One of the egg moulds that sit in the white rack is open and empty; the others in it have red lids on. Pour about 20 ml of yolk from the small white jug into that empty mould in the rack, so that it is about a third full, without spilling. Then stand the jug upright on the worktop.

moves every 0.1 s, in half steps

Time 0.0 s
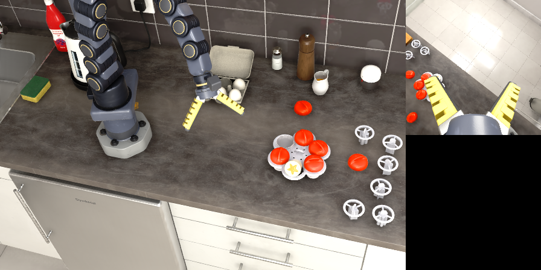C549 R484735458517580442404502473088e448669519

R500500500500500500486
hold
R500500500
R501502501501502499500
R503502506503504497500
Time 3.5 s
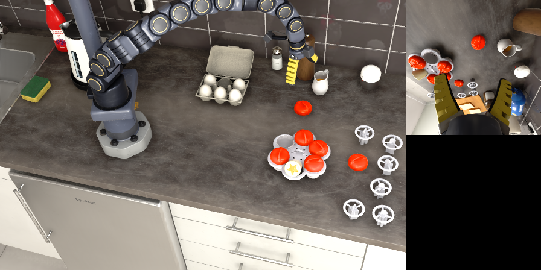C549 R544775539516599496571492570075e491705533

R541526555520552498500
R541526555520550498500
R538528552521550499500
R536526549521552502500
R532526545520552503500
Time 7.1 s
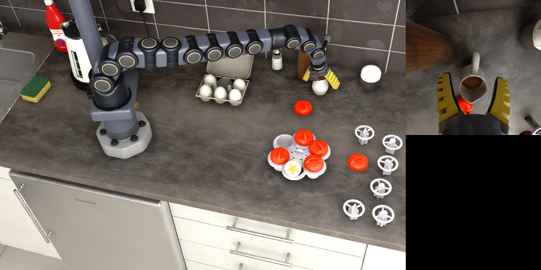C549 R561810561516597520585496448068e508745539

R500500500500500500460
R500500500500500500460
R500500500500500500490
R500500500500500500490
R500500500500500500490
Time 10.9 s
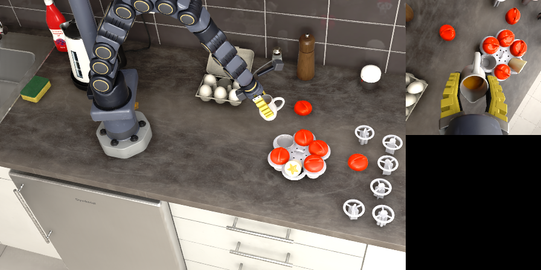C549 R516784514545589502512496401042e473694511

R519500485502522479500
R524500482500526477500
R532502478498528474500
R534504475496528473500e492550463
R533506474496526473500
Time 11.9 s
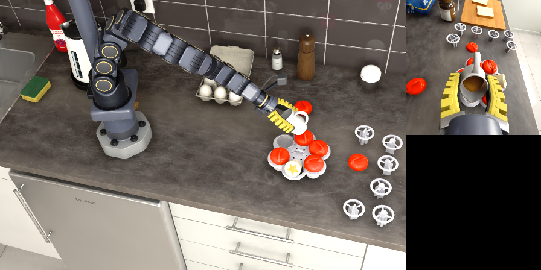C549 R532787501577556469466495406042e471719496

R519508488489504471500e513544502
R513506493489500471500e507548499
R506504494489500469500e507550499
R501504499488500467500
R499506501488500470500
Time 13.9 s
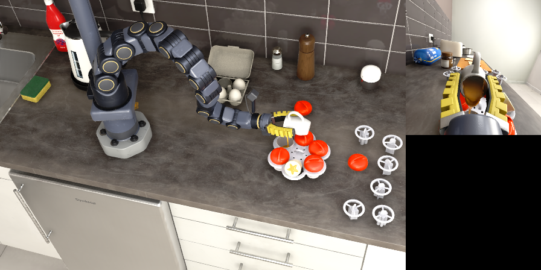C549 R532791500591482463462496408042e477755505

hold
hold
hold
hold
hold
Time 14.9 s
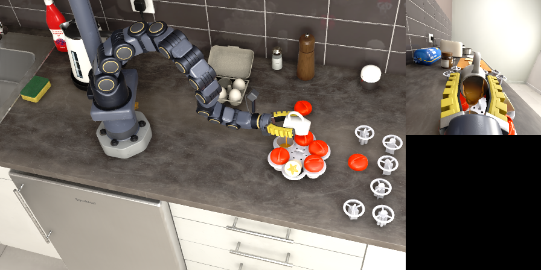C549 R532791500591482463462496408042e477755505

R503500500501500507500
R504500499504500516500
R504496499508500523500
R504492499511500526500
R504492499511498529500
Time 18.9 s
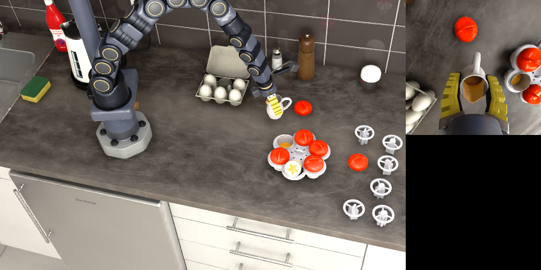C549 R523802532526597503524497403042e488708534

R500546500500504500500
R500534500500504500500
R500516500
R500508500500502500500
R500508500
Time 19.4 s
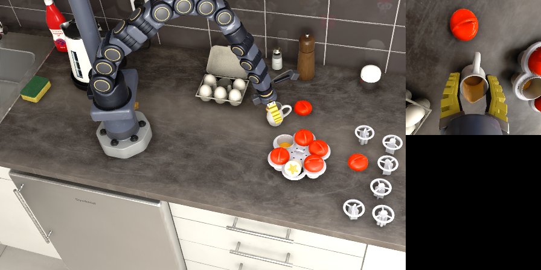C549 R523809532526597502522497402042e491715534

R500506500
hold
hold
R497506500500500500531
hold
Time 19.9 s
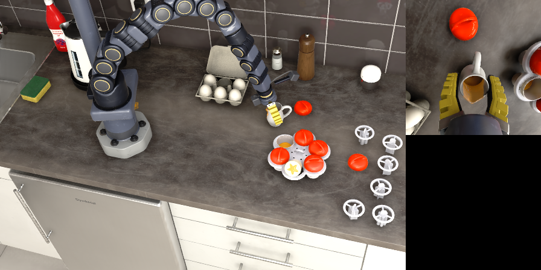C549 R522810532526597503521497402060e491716533

R497496500
R499482499
R497462500
R494440500
R480428500
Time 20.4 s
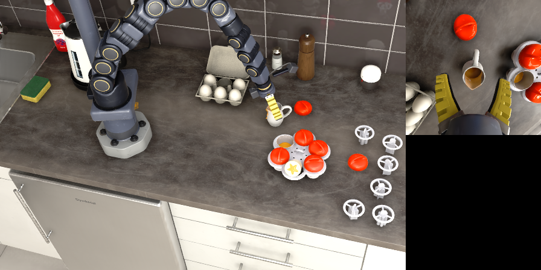C549 R521800532526597502521497402072e488709535

R465426501
R459426503
R458434502
R466456502
R479476501
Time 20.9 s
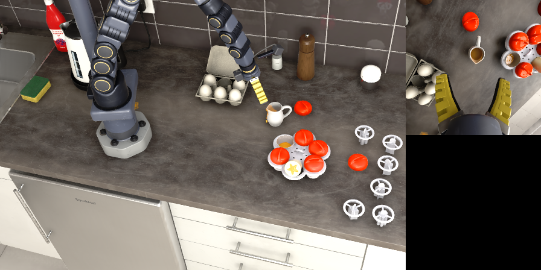C549 R511784532526597503521497402072e475693537

R489490500
hold
hold
hold
hold
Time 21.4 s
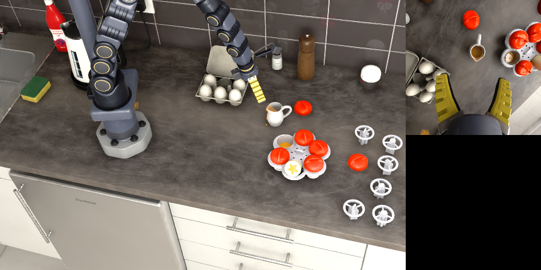C549 R510783532526597502522497402072e474691537

hold
hold
hold
hold
hold
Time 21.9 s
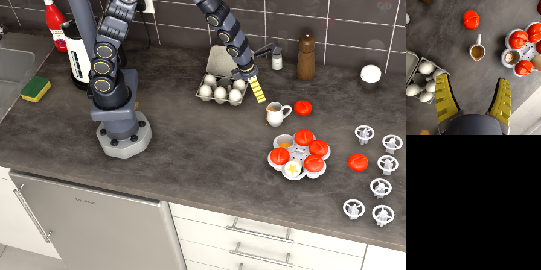C549 R510783532526597502521497402072e474691537

hold
hold
hold
hold
hold
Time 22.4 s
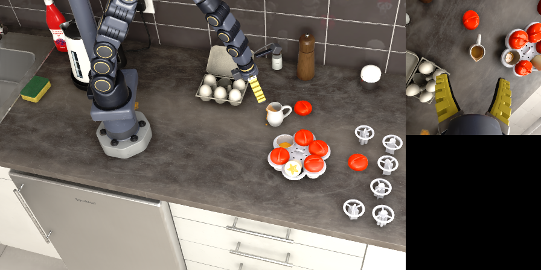C549 R510783532526597502521497402072e474691537

done
